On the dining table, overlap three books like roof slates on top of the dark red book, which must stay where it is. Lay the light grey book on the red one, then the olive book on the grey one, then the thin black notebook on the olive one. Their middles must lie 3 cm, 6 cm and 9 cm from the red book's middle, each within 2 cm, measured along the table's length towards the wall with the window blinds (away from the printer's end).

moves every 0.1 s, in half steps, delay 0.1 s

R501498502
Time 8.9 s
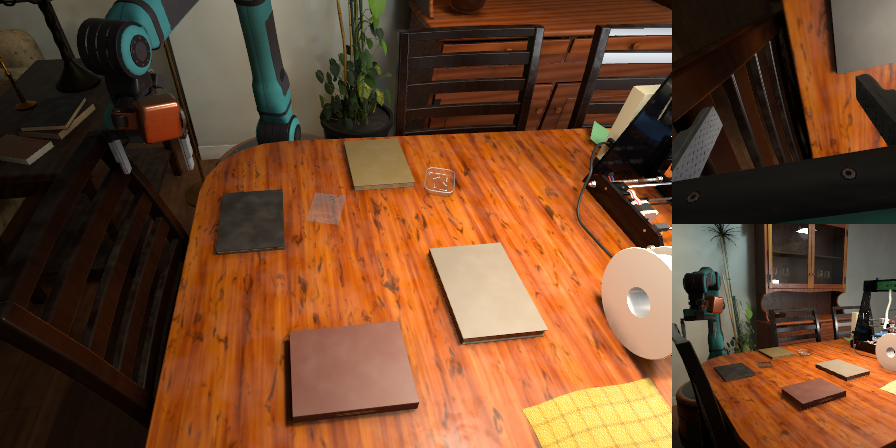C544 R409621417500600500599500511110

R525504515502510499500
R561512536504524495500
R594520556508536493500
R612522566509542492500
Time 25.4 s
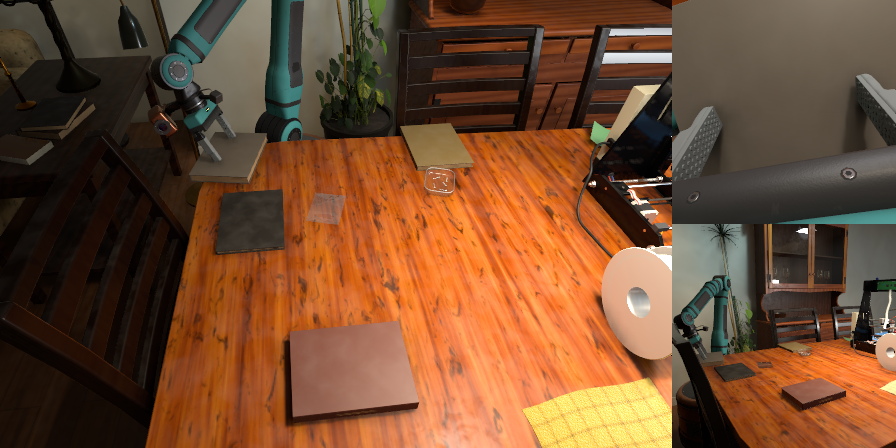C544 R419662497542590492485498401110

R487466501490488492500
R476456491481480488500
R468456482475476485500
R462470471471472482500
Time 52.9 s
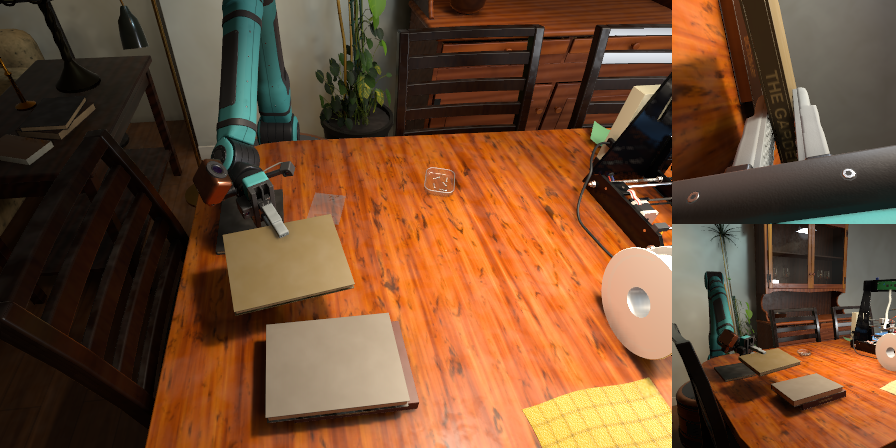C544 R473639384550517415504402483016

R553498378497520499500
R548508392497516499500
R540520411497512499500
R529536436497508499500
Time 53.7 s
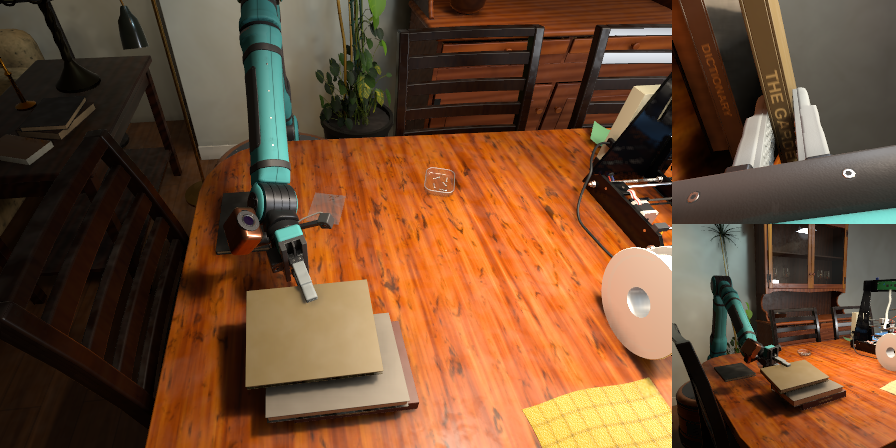C544 R486647354537516409501401483016

R498506501497500499500
hold
hold
hold
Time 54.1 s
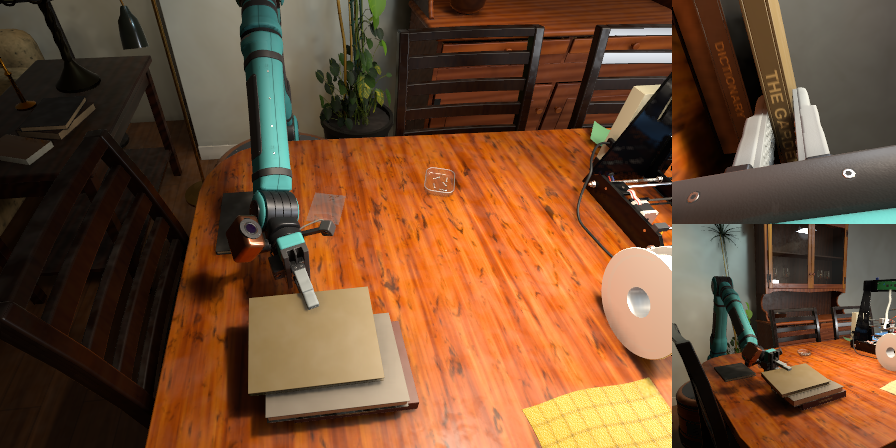C544 R486649354538515409501401484016

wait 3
R498496501
hold
hold
R498496501500500500540
R499496503500500500540
R499496503500500500540
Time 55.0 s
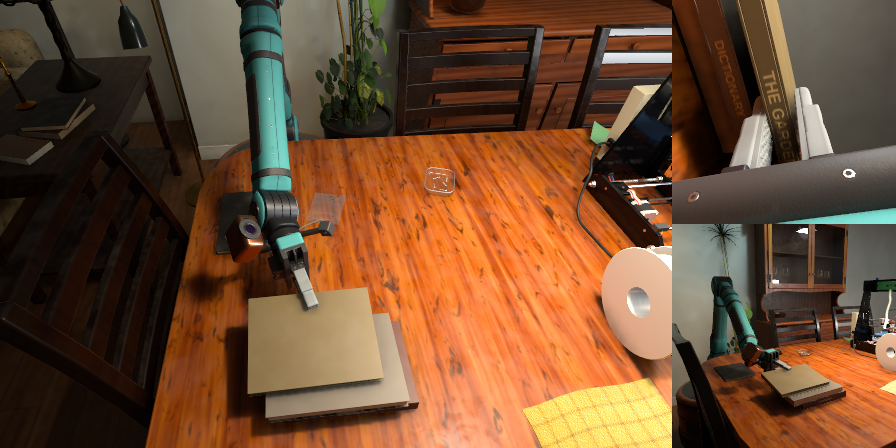C544 R486649354538515409502401484041

R501496502500500500540
R501496502500500500540
R501496502500500500530
hold
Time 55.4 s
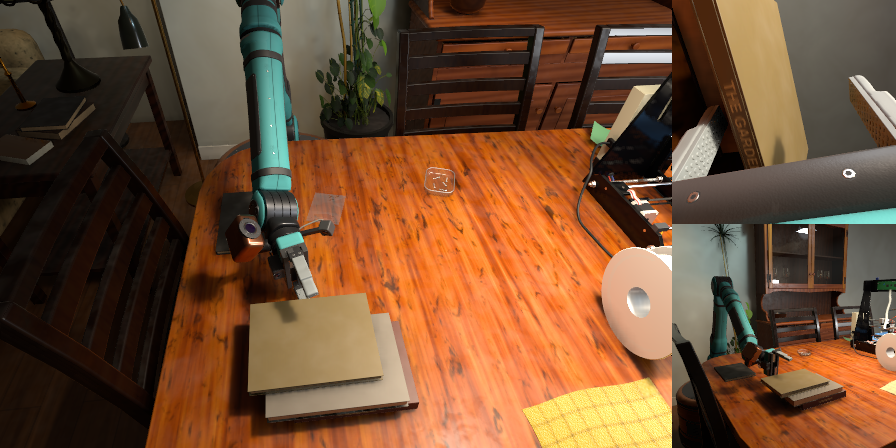C544 R486649354538515409502401484109

R498498501
hold
hold
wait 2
R498496520
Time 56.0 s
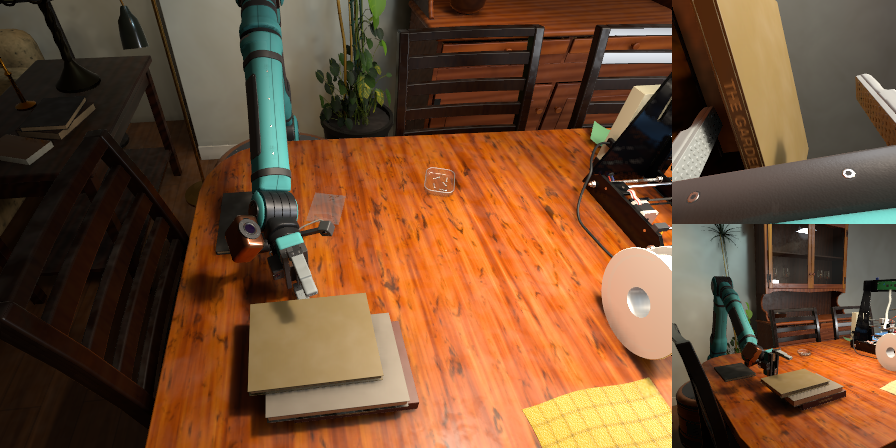C544 R486649354538515409502401484110

R496496551
R496476568
R502442557
R507428519
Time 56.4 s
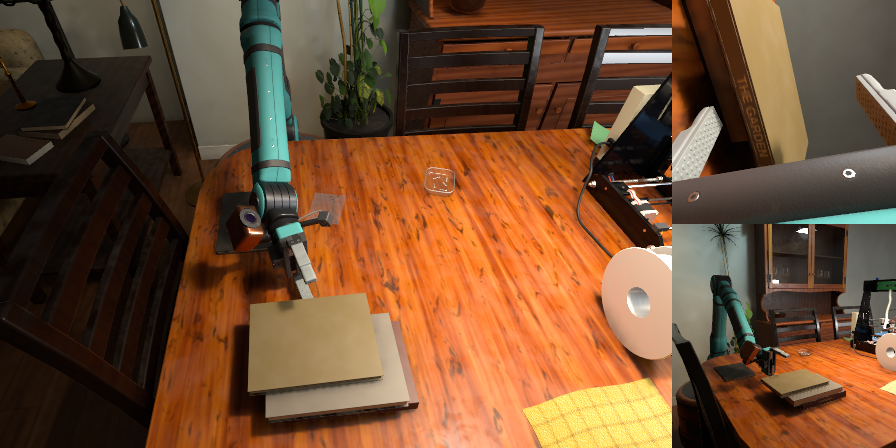C544 R486648361538515409501401484110

R509444483
R506474464
R504494456
R503496459
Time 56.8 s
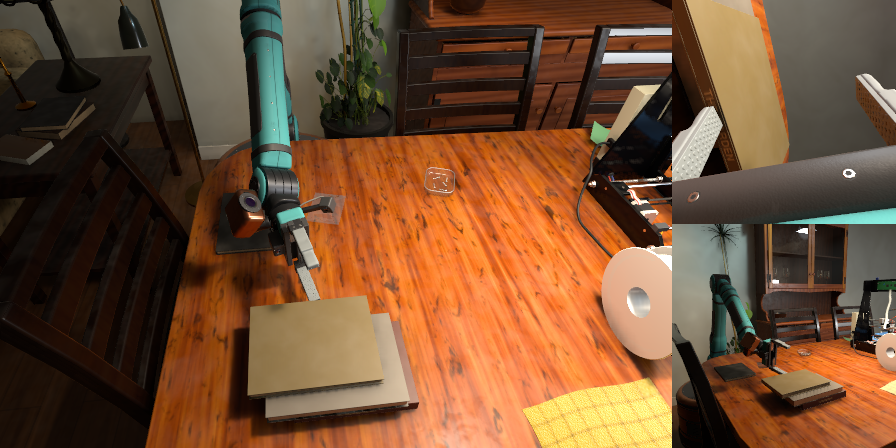C544 R487640358538516409502401484110

R504496463
R504496472
R502496485
hold
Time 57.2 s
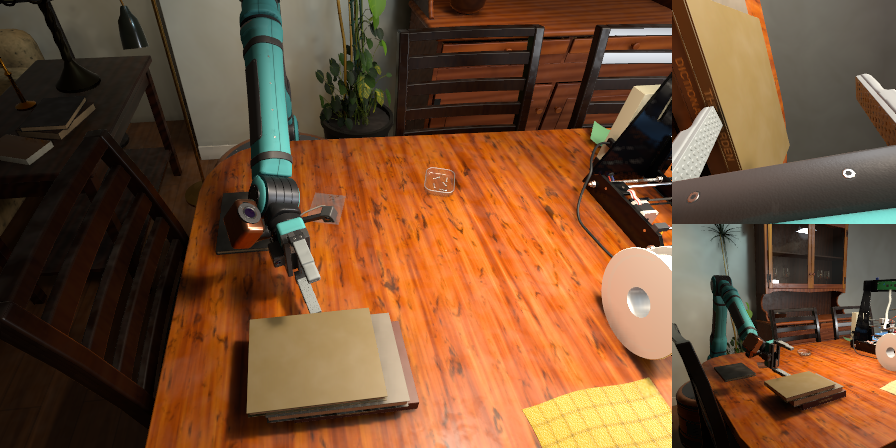C544 R488640353538516409502401484110

hold
hold
R497460523
R493428544502500499500
R482432564513498499500
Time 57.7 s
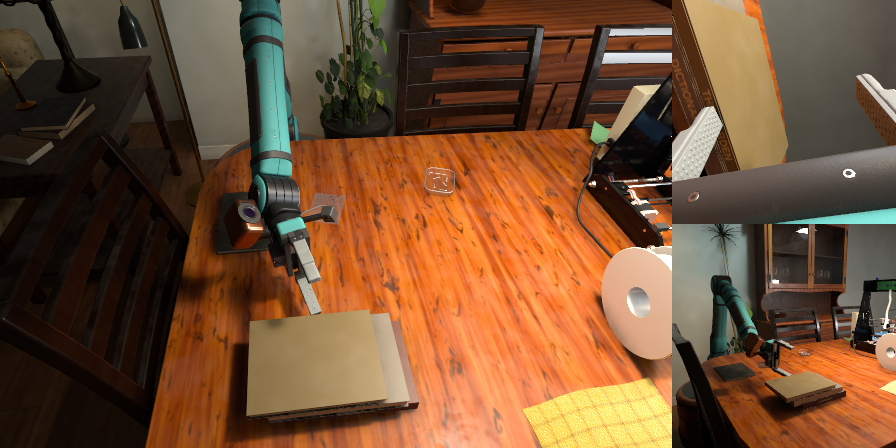C544 R488638353538515409501401484110

R472470570530498499500
R466508564538496501500
R468520559540498501500
R468520556538498501500
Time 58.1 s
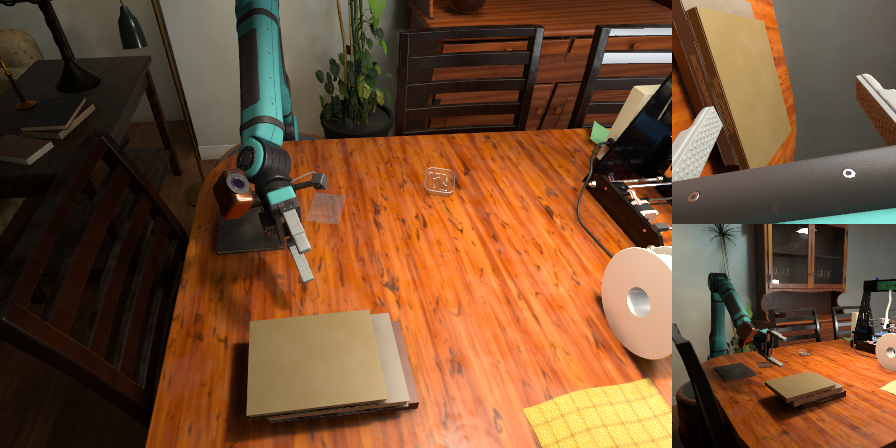C544 R483633366540531414502406467110

R470518555536498502500
R468518556536498502500
R469518561538496501500
R466520564542496500500
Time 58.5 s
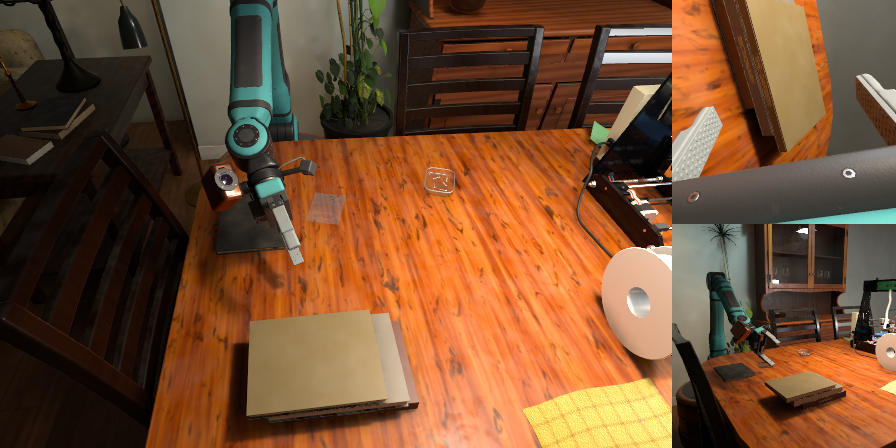C544 R478636373540546421503413451110

R462522569545496501500
R461524575548496502500
R457526577550498503500
R457524579550498503500
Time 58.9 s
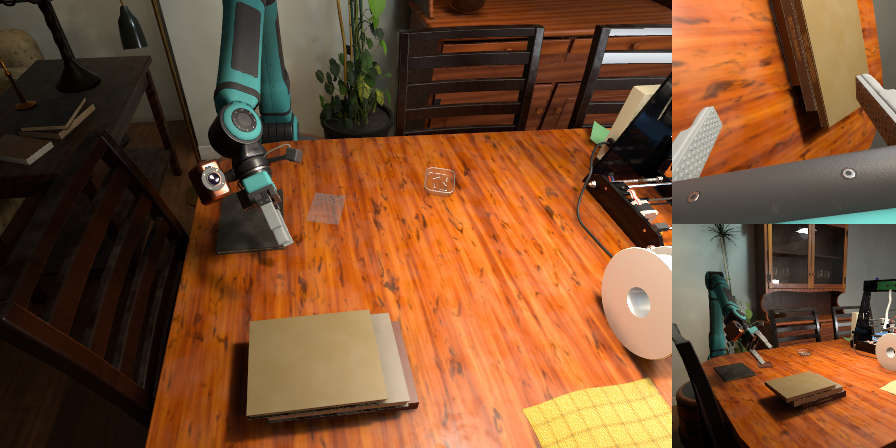C544 R472639385542564436504428431110

R458522578550496503500
R459520580549496501500
R459520580549496501500
R461520579549496501500
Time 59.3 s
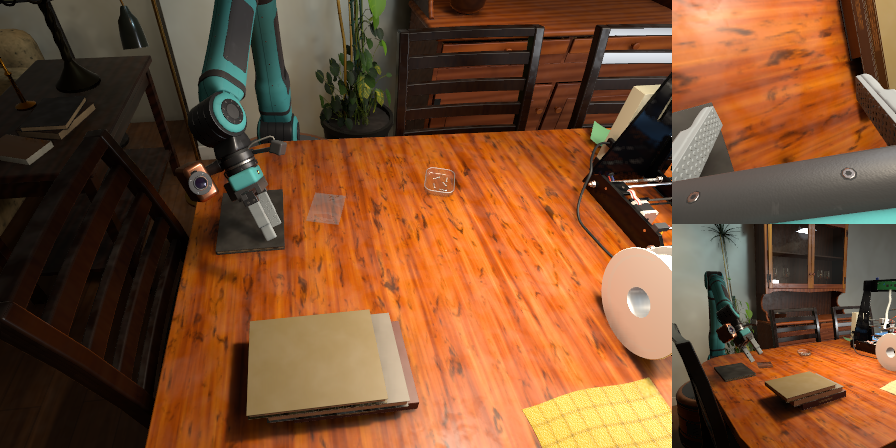C544 R465644397542580457506450413110

R459518580549496501500
R461518579549494501500
R461518579547494500500
R462520576545494501500
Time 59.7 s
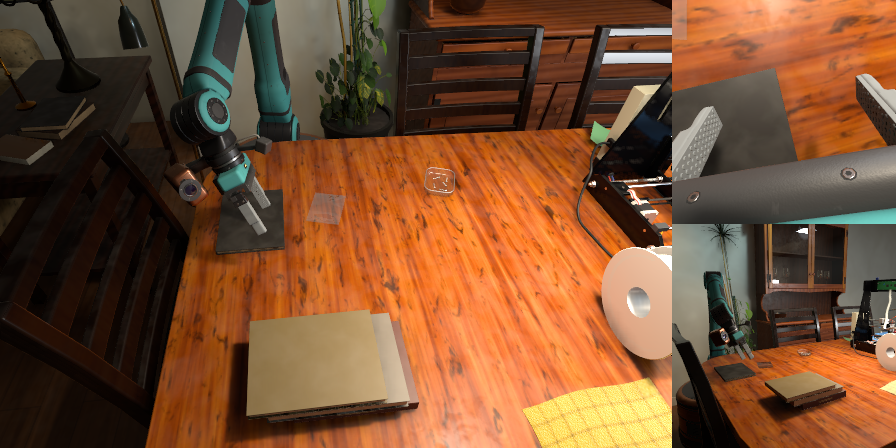C544 R458647410542589482508476403110

R466528572539496500500
R470542562531496500500
R475556552521498499500
R479568543
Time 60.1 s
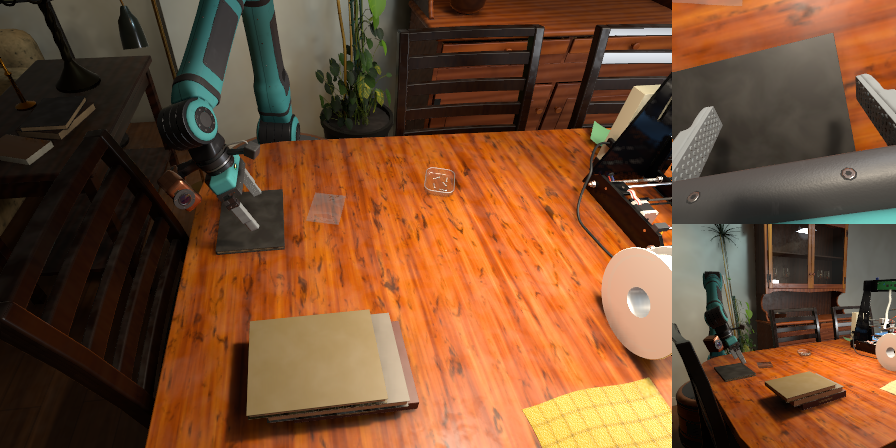C544 R451654423542591503510498401110

R484564533
R490552522
R496536512
R499528505
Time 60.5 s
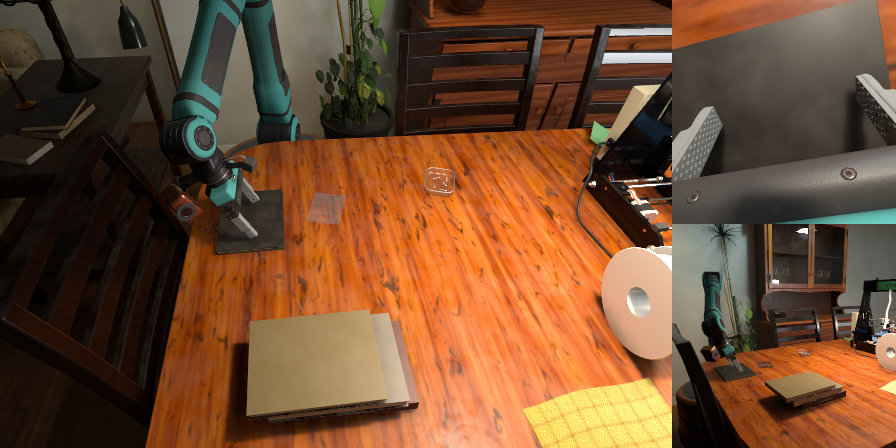C544 R449663427542591505510500401110

R501520502
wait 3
R502514508
R504514519
R505512536500502500500
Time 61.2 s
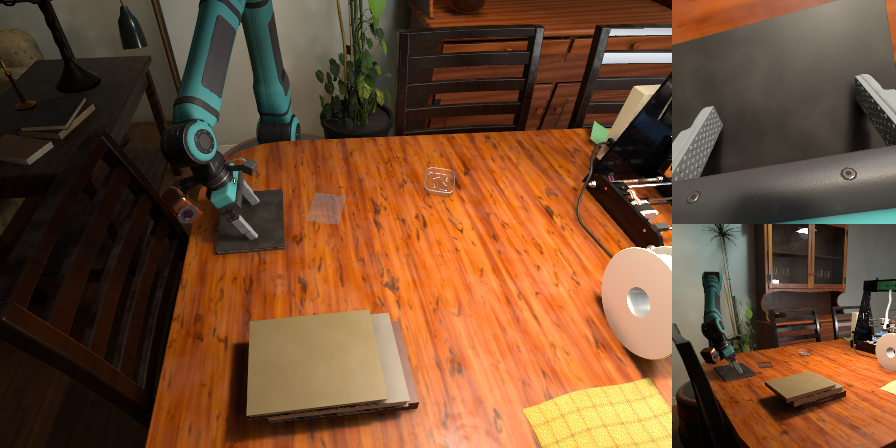C544 R449664427542591504510500401109

R509512558500506500500
R509512574500508500500
R510512587501508502500
R507512601501510502500
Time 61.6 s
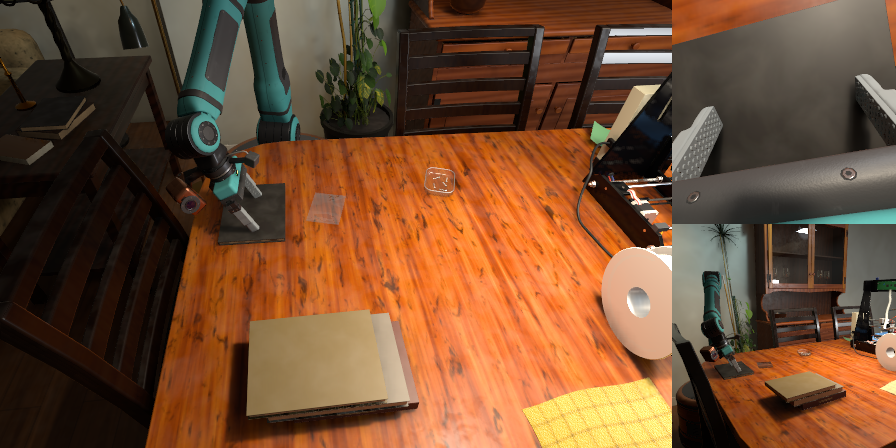C544 R449664435542590503507500400109

R500512614500512500500
R491512622500512500500
R481512625500512500500
R470512622500512500500
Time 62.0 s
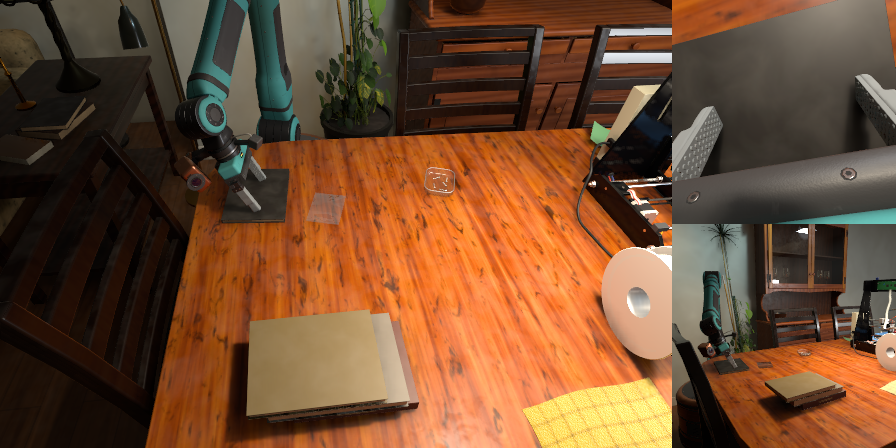C544 R448664453542591500501500400109

R458512621500512500500
R448512615501512502500
R437512610501512502500
R432512601501512502500
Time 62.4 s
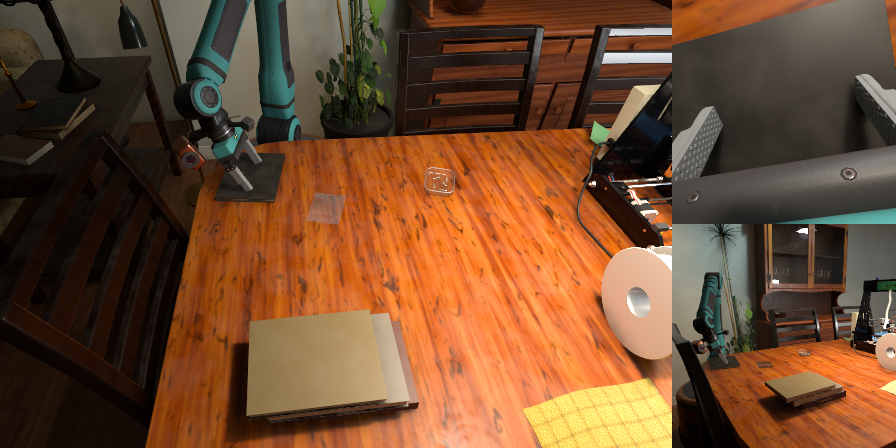C544 R441664472543590497493500400109

R430512593501512502500
R434512581501510502500
R441512570499508503500
R456512552
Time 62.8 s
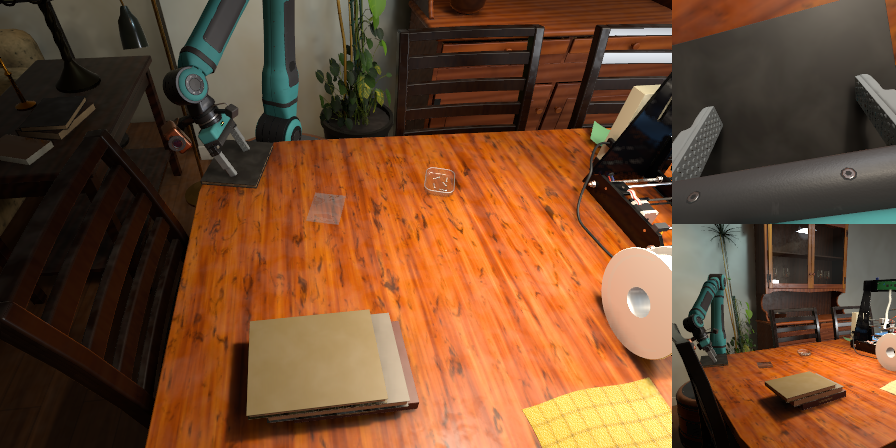C544 R428664487543590494486500401109

R475512531
hold
R497512507
hold
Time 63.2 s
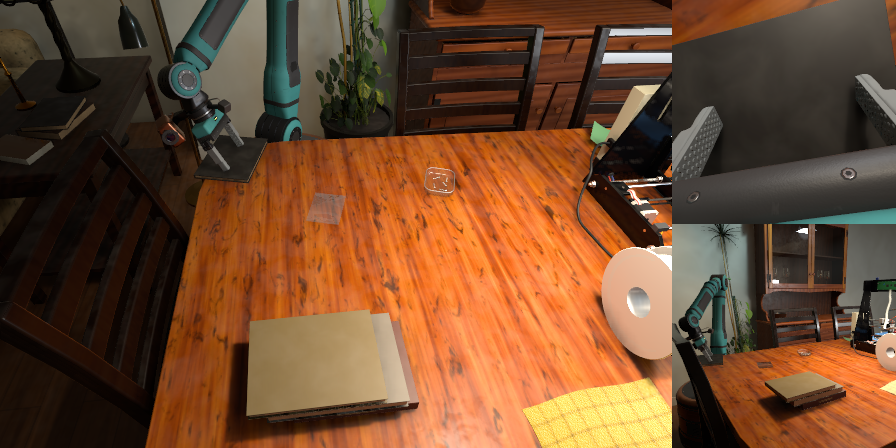C544 R425664490543590493485500401109

hold
R493490504495494499500
R486470504487486494500
R473458498478478490500
R463458492474474488500
R452468486470472485500
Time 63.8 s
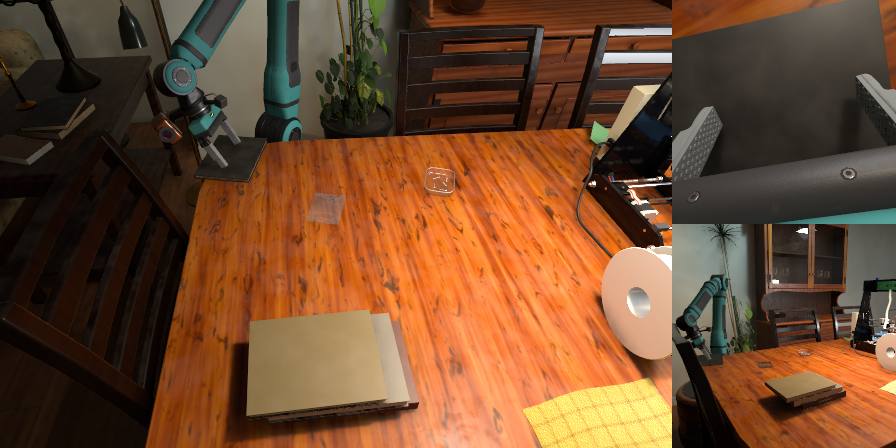C544 R423661491546588491491495401110

R447476485469470483500
R442480485468470482500
R442482485468470482500
R445484486468470482500
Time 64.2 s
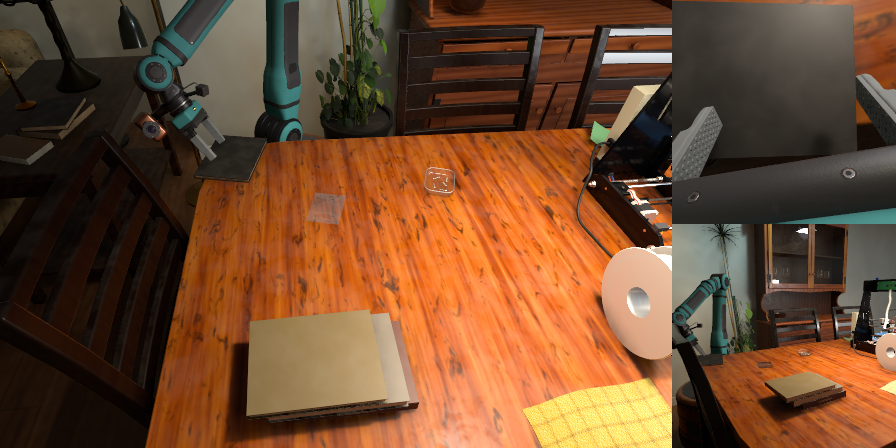C544 R415657488556582485506478403110

R449486489468470482500
R458490492468468482500
R466494497470468481500
R479500503470470481500
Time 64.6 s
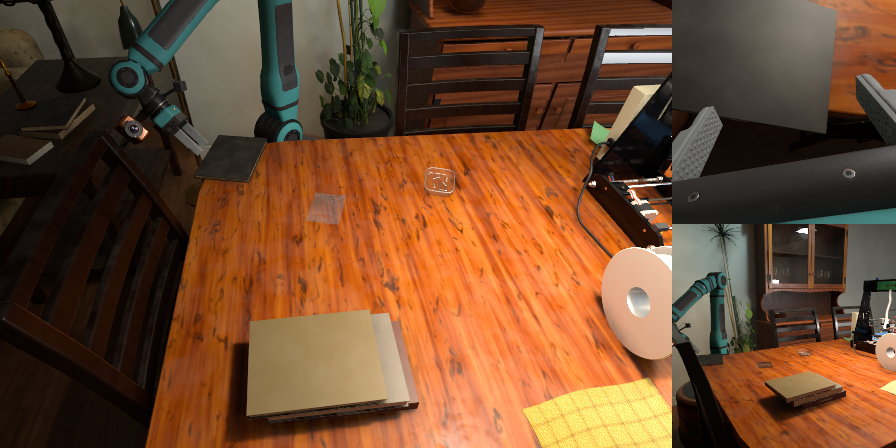C544 R406655486567572482520459411110

R491508508470470481500
R500512512468470482500
R506514515469470483500
R507516516469470483500
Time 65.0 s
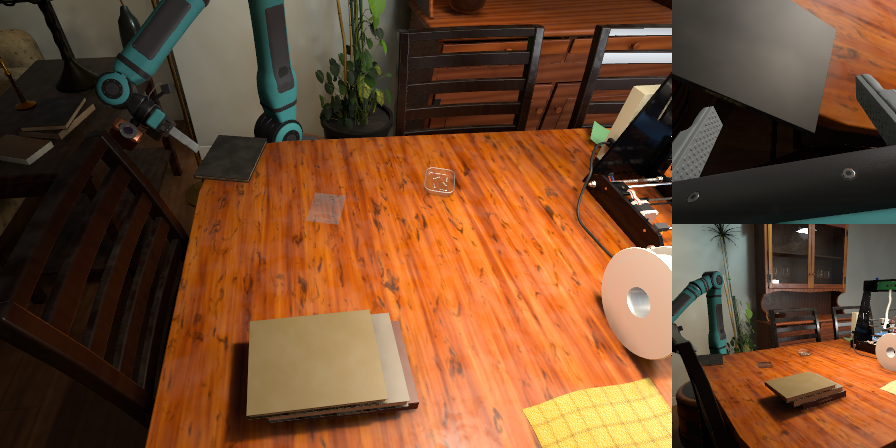C544 R403655486578561483529442424110

R509516518470470481500
R509516518470468481500
R509516518470468481500
R513512518468468482500
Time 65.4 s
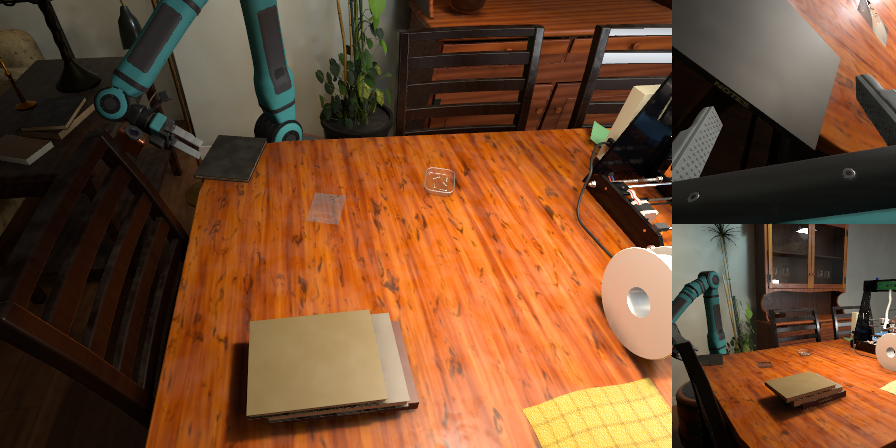C544 R404659489587548489534424444110

R517508518468470482500
R522502517468470482500
R527498519470470481500
R532494518471468482500
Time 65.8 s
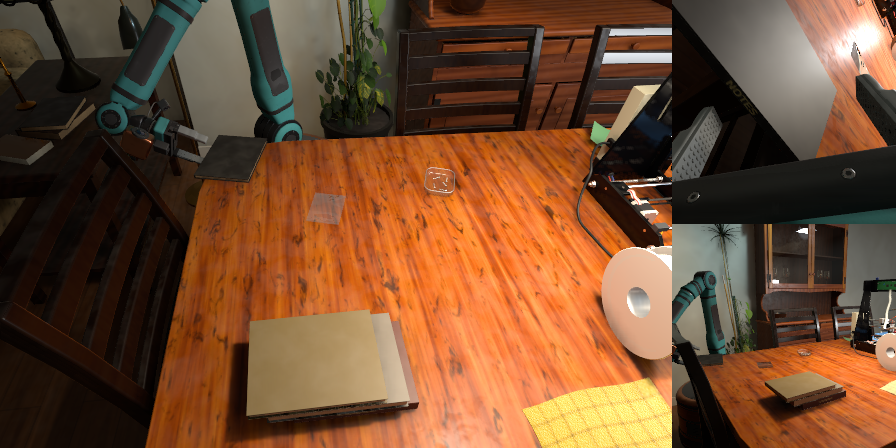C544 R407660492593537497534412466110

R535492519470468481500
R535490519468468482500
R535490519471470482500
R524492513478480487500
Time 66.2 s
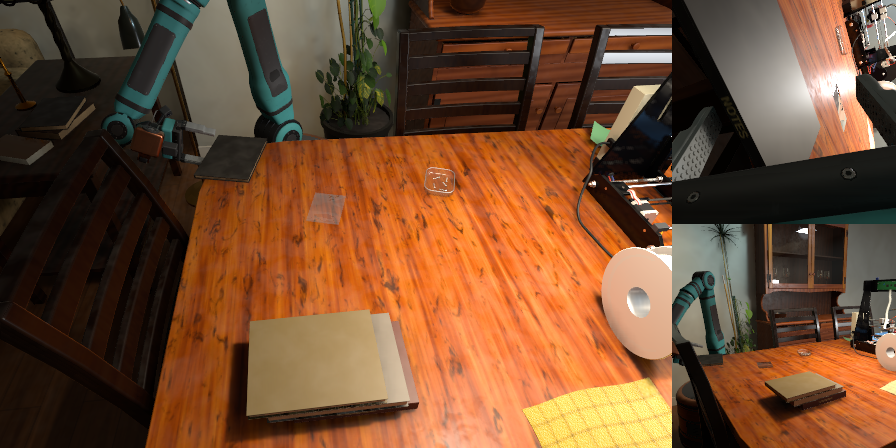C544 R412660494596528507529406485110

hold
hold
hold
hold
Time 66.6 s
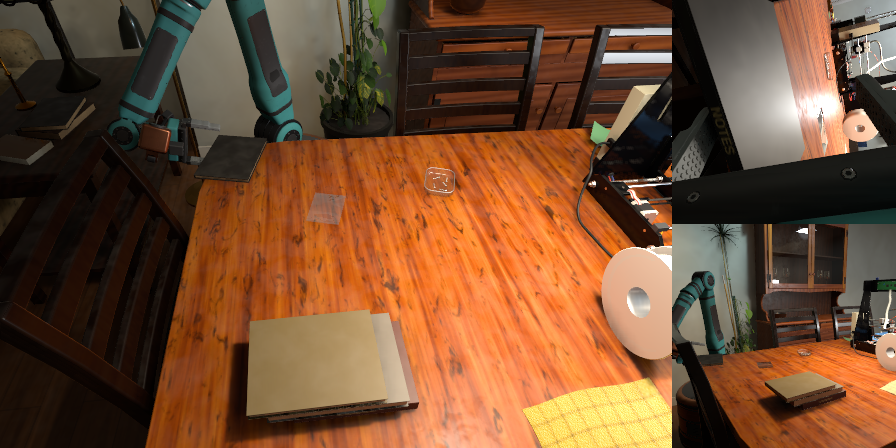C544 R415659496596524513524403496110

hold
hold
R504498502
hold
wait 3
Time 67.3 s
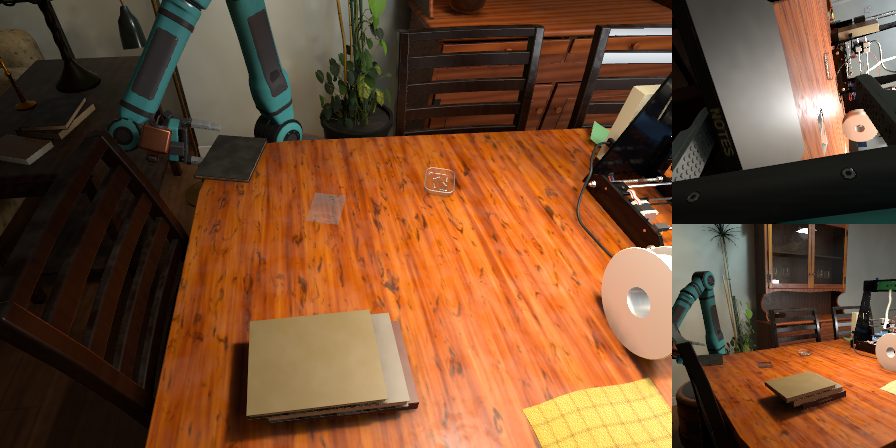C544 R415659496596524513524403496110

R501498502500500500460
R501500502500500500460
R501500502500500500460
R501500502500500500460
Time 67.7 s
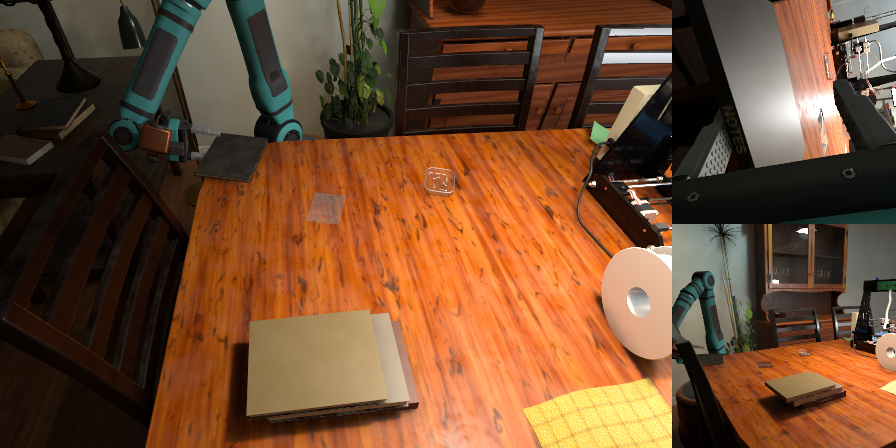C544 R415659496596524513524403496069

R501498502500500500460
R503498501500500500460
R503498501500500500471
hold
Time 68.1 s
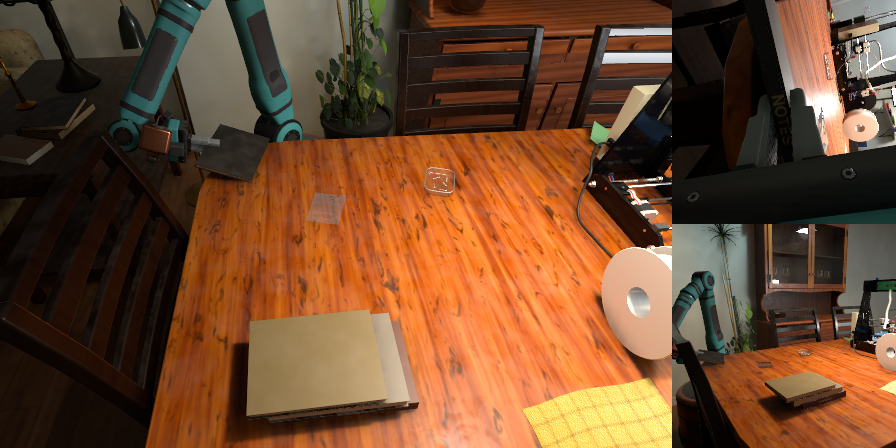C544 R415659496596524513524403496012

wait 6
R501486502
R504468500
R510444489500504500500
R520424472497512499500
